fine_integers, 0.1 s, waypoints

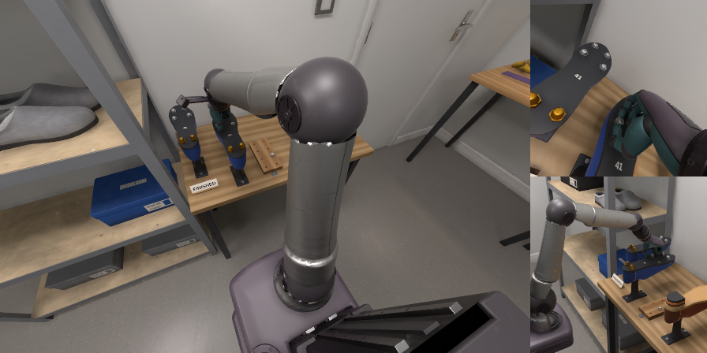R 609 43 167, -1 0 -100, 100 -5 -1, 4, tips 18 33 106, 18 61 108, 7 43 66, -10 40 59, -21 40 53. Base. Camera 11 123 626, 56 -25 -79, -40 -91 0
60888,4264,16685,-22688,-21578,79,428,1808,3273,10582,1814,6067,10796,654,4334,6615,-952,3994,5876,-2109,3975,5316,0,0,0

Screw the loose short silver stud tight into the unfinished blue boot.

60646,4348,16713,-28668,-12724,-39,0,1836,3958,10271,2009,4990,10272,654,4333,6398,-962,4007,5813,-2105,4068,5182,-5,-11,2
